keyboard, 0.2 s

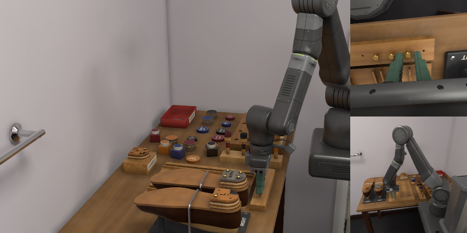R 233 728 1307, 0 100 0, -31 0 -95, 19. Base. Camera 783, -1 35 94, 100 4 0

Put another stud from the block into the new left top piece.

> f8 w1
